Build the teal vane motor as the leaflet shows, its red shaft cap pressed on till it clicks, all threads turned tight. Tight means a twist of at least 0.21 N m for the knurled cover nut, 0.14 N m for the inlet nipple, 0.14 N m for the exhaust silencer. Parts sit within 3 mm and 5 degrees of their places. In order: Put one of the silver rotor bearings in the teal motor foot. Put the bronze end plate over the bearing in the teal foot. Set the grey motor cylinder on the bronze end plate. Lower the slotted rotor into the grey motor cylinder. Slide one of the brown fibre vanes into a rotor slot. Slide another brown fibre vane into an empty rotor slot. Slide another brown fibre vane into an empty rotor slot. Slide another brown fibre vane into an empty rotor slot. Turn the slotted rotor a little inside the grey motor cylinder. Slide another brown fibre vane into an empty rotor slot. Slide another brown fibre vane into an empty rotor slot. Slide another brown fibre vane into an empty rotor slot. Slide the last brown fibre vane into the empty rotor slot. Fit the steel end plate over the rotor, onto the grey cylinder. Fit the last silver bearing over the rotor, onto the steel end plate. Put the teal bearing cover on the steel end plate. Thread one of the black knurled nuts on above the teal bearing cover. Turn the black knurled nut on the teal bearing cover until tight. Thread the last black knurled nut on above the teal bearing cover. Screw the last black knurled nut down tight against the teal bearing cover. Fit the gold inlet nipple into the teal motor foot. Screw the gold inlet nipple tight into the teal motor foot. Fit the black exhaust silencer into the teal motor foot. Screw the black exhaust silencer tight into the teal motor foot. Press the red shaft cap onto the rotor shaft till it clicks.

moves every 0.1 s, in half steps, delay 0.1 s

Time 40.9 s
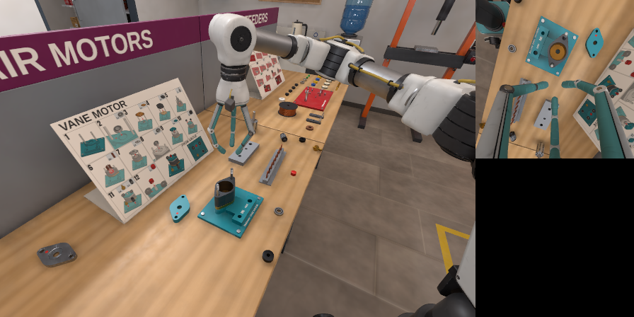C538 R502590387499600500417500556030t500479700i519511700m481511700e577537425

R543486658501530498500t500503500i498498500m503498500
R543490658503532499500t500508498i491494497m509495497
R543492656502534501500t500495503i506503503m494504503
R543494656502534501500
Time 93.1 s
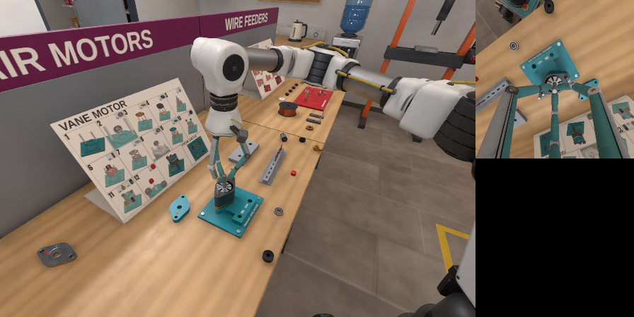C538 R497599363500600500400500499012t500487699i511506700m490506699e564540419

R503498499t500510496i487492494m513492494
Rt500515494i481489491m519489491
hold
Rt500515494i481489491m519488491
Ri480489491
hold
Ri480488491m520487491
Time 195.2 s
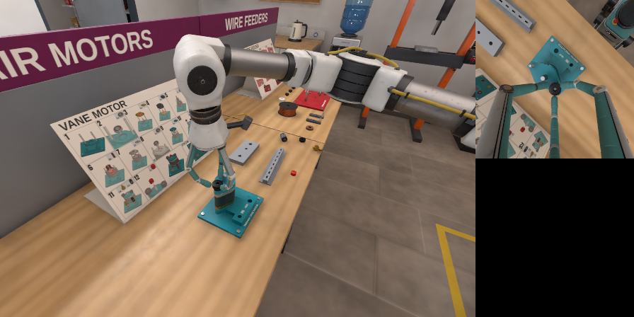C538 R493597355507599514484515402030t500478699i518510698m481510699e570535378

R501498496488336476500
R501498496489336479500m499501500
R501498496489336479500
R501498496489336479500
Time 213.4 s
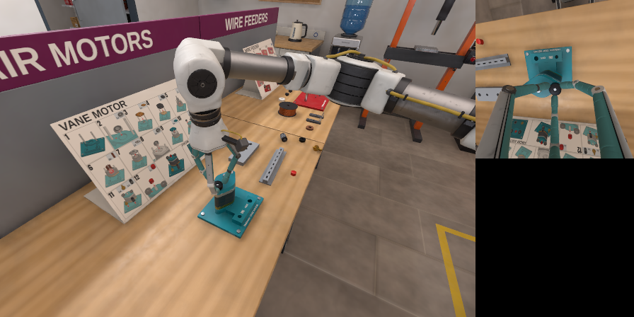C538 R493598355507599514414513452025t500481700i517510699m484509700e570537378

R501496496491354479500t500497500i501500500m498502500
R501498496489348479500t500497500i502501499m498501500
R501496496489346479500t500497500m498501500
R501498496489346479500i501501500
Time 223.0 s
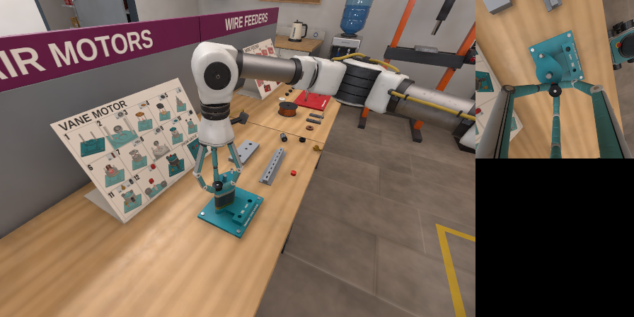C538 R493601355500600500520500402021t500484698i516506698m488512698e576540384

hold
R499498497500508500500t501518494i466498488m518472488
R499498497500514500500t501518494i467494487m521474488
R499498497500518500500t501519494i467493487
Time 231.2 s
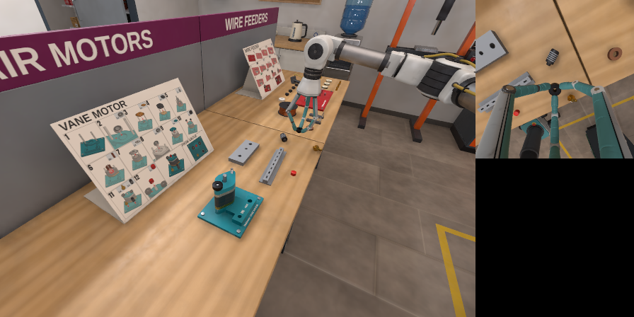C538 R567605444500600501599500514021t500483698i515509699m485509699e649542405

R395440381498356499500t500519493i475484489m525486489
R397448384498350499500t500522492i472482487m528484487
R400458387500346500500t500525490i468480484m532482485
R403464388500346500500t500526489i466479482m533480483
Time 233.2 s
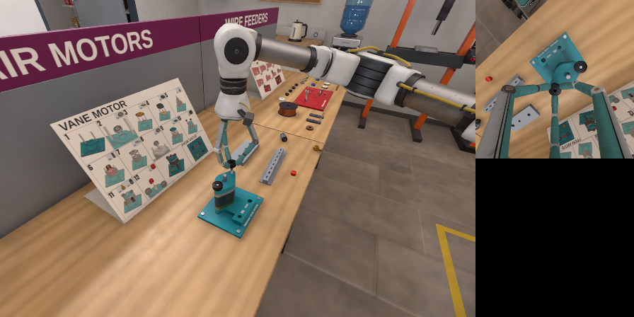C538 R502594372500600499400500509021t500484698i515509698m485509699e587538392

hold
hold
R503502497502500501500
R504508495503500503500
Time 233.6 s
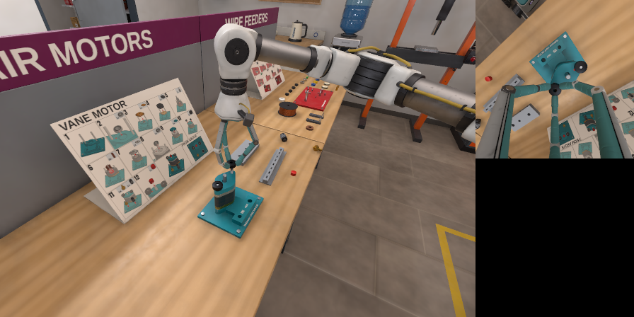C538 R502594372500600500400500509021t500484698i515509698m485509699e587538392

R504516495
R504520495
R503516497
hold
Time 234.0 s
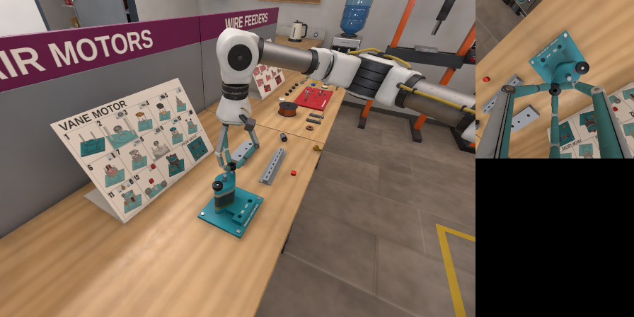C538 R502597371498600501400498509021t500484698i515509698m485509699e588539392

hold
hold
hold
hold
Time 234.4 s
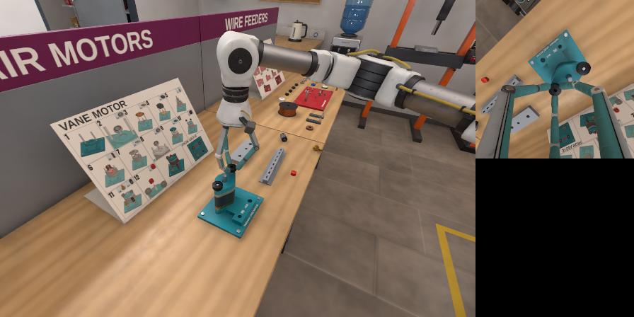C538 R502598371498600501400498509021t500484698i515509698m485509699e588539393

hold
R501496498i474483488m526485488
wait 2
R501498498499546502500t501514496i480487492m519488492
R501498498497592501500t501512497i482488493m517489493e502498501
R501498498497632501500t501508498i487492495m512492495
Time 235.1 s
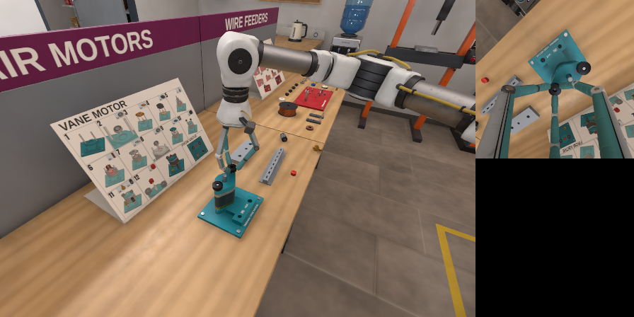C538 R502598372498600501401498513021t500483698i515508699m485509699e588539393

R501498498496648500500t501506498i489495496m508494497
R501498496496652500500t501505499i490496497m506495498
R501498496496654500500i491497497m505495498
R501498496496654500500t500504499i493497498m504496498
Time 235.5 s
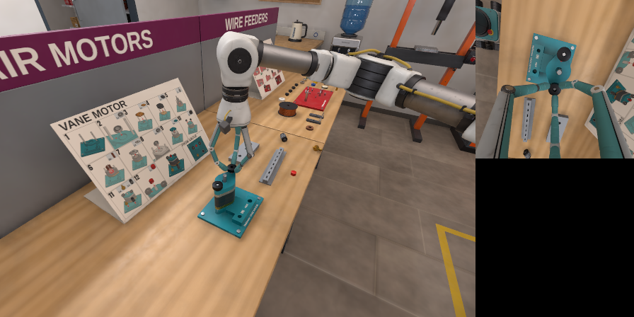C538 R502598372498600500435499576023t500482699i516508699m485509699e588539393

R501498496496654500500t501505499i492497498m505495498
R501498498496656500500t500504499i494497498m504496499
R501498498496656500500i493497498
R501498498496656499500i494497498
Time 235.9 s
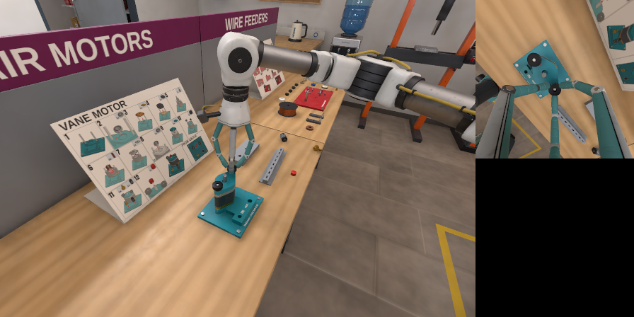C538 R502598372498600499513501599023t500482699i516508699m484509699e589540393

R501500498496654499500i493497498m505495498
R501500498494654498500t500505499i493496498e502500501
R501500498494654498500t500504499i494497498m504496498
R501498498494656498500t500505499i493496498m505495498
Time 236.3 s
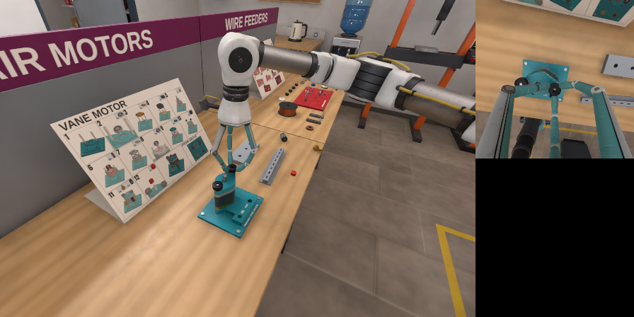C538 R502598372498600498582503557023t500482699i516508699m484509699e589541393

R501500496495656496500m506495498
R501500496495656496500t500504499i494497498m504496499
R501500496495654496500i493496498m505495499
R501500498493654495500t500505498m505495498
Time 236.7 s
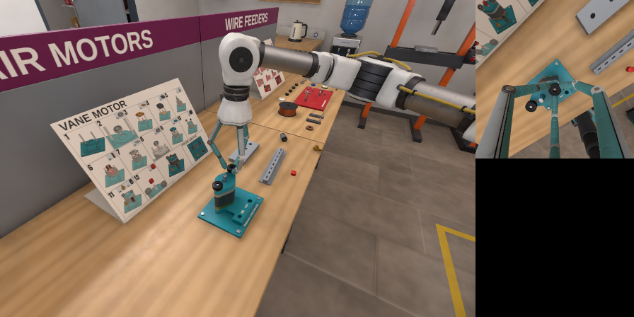C538 R502598372497600497597502476023t500482699i516508699m484509699e589541393

R501500498493654495500
R501500498494656493500i492497498
R501498498494656493500
R501500498494656493500e499500502
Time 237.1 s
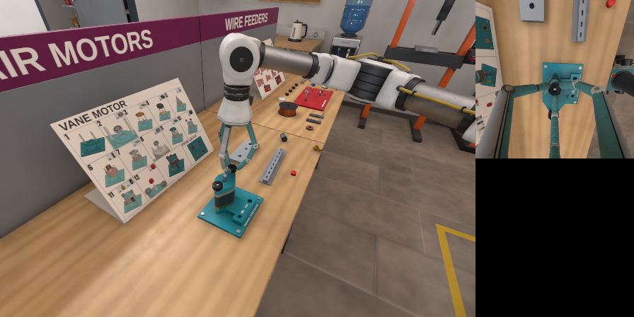C538 R502598372497600496548498412023t500482698i516508699m484509699e590542393

R501500498494654493500
R501500498494654493500
R501498496494654493500
R501500496492656493500
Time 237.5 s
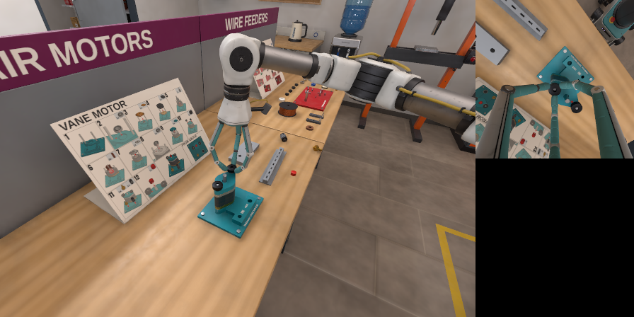C538 R502598372497600495466495406023t500482698i516508699m484509699e590541393

R501500496492648493500
R501500498494608493500
R501500498497562497500
hold
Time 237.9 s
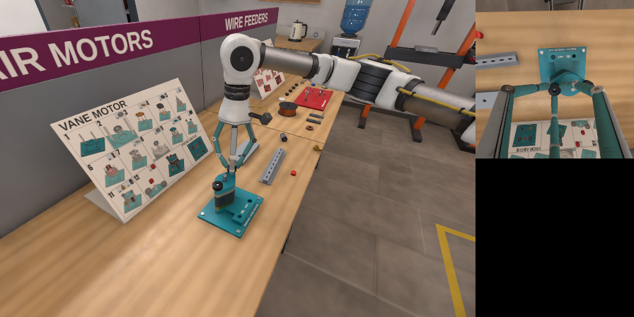C538 R502598372497600494413494451023t500482698i516508699m484509699e590542394

hold
hold
hold
R501498496500500500500t500503500i494497498m503497499
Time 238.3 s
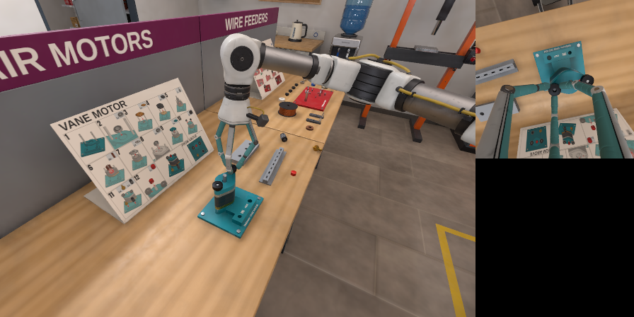C538 R502598372497600494405495468023t500482698i516508699m484508699e590542394

R501496496500492500500t500501500i498499500m501499500
R501494496501450503500t500499500i501500500m499500500
R501496498504402506500i501501500m499501500
R501496498505362508500t500498500i502501500m499501500
R501496498507344511500m499501500
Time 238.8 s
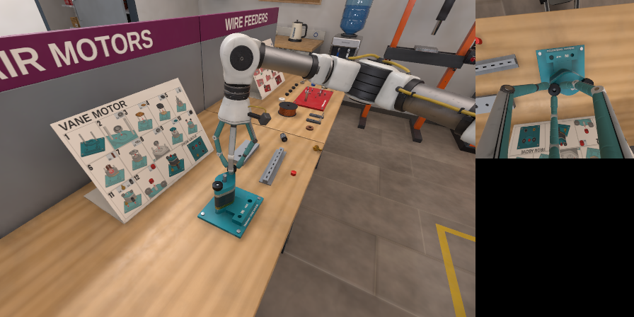C538 R502598371497600494413494450027t500480699i517509699m482509699e590542394

R501496496505338510500
R501496496505336510500t500499500i502501500m499501500
R501498496507334509500t500498500i502502500m499502500e498496499
R501498496507334511500
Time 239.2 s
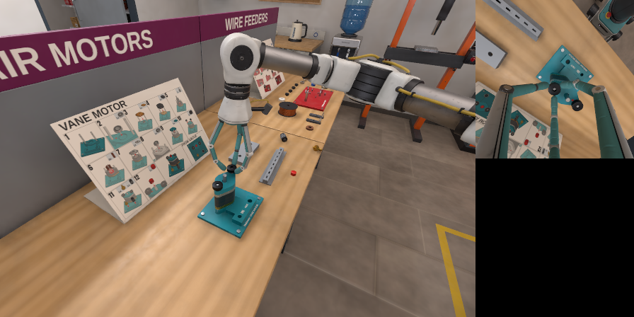C538 R502598371497600493481493402030t500479699i518510699m481510699e590542394

R501498496507334511500i501501500m499501500
R501496498505336510500
R501498498505336510500
R501498498507336511500t500500501
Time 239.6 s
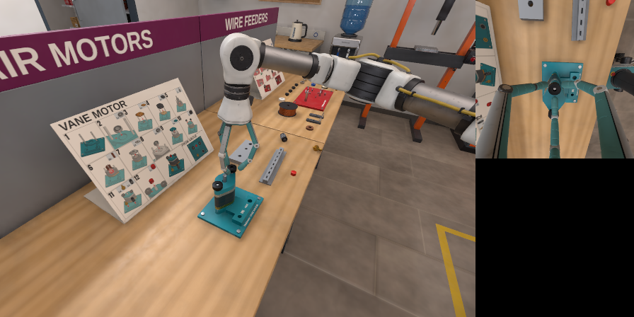C538 R502598371497600494565497424033t500477699i520512699m480512699e590542394

R501498496507334511500
R503496497507334511500
R501496496507334511500
R501498496505334508500
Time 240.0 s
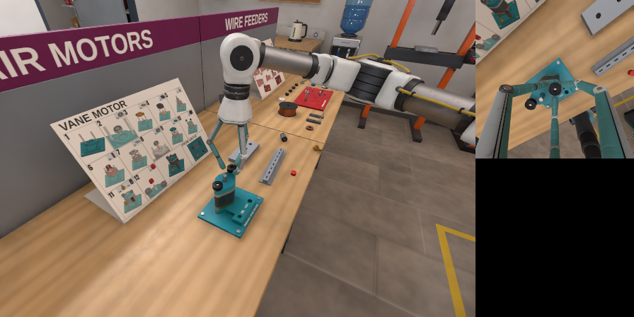C538 R502598372497600494600504503034t500477700i520512699m480512699e590542394

R501498498505334508500
R501498498505334510500e500496500
R501498498505336510500
R503496497505336510500
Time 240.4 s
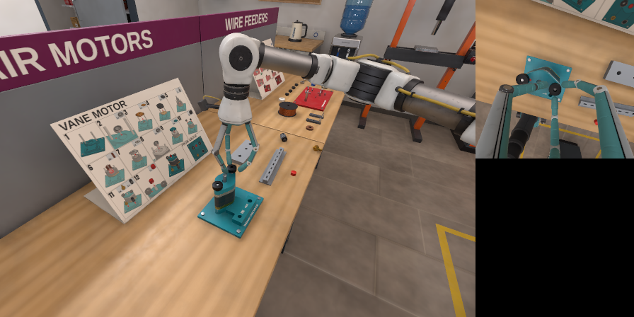C538 R502598371497600494560507580033t500477700i520512699m480512699e590542393

R501496496507336511500
R501498496505334510500
R501498498505334510500
R501500498505334510500t500504500i498499500m502499500
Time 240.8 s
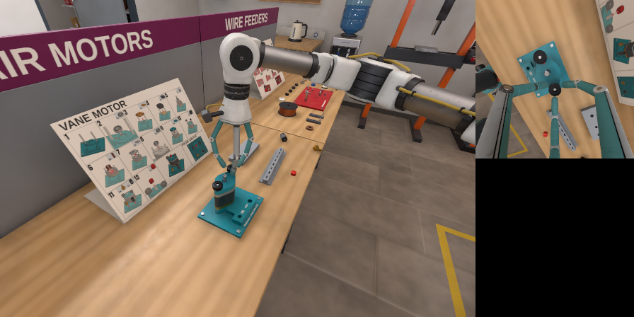C538 R502598371497600494475505597033t500477700i520512699m480512699e590541394

R501500496505334510500t500506500i496497500m504498500
R501500496505344510500
R501500496503384508500t500501499i496498500m503498500
R501498498503442503500t500504499i497499499m503498499
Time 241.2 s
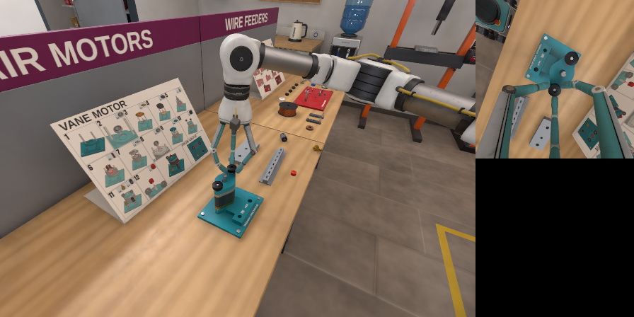C538 R502598371497600494409500541026t500481700i517509699m482510699e590542394

R501498498501522498500t500508497i493496497m508496497
R501498498498588495500
R501498498497634492500t500505499i497497499m505499499e502496501
R501498498495656492500i496498499m504498499
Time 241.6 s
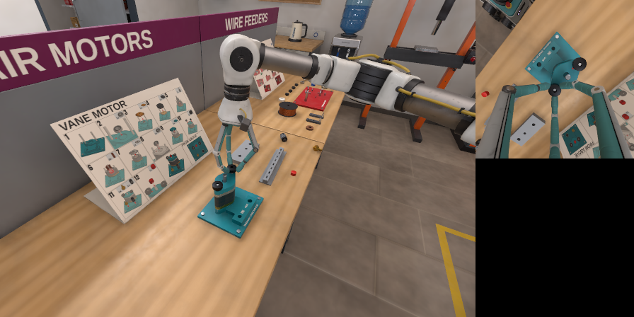C538 R502599372497600494406499533023t500483699i516509699m484510699e590542394

R501496496495662490500i495498499m503497499
R501498496495664490500t500506499i494498499m503496499
R501498496495666490500t500506498i493498498m504495498
R501498498495666490500t500507498i492497497m505495498
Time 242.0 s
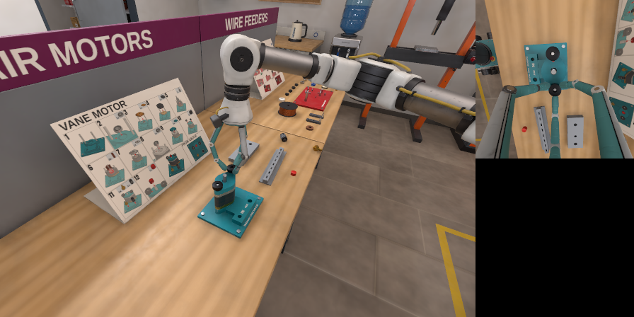C538 R502599371497600494462505592024t500483700i516508699m484510699e590542394

R501498498495666490500
R501498498495666490500
R501498496495666490500i493497498
R501498496495666490500
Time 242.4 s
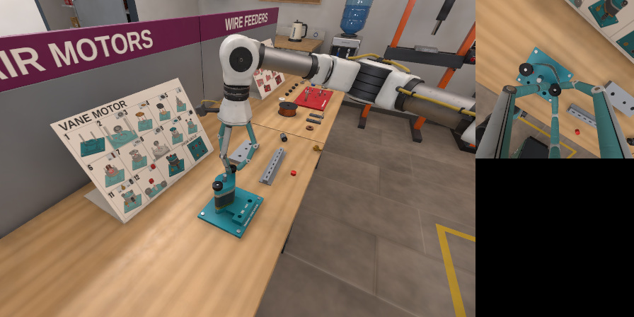C538 R502599372497600494549507587023t500483700i516509698m484510699e590542394

R503498497495666490500
R503498497495664490500
R503498497495664490500e504496501
R501498496495666490500
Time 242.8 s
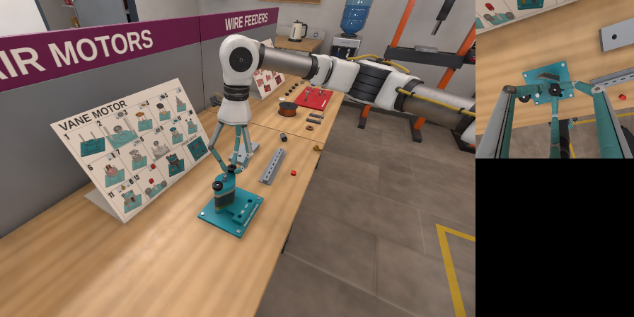C538 R502599372497600494599504516023t500483700i516508698m484510699e590542394

R501496496495666490500
R501498496495666490500
R501498496495666492500
R501498496495666492500
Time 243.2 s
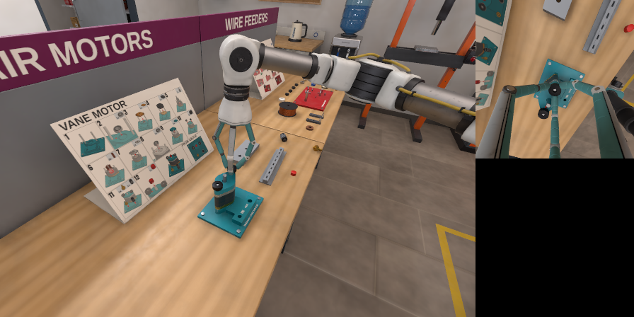C538 R502599372497600494574498433023t500483700i516508698m484510699e590542394

R501498496495666492500
R501498496495664490500
R500498496493664489500
R500498496493666489500
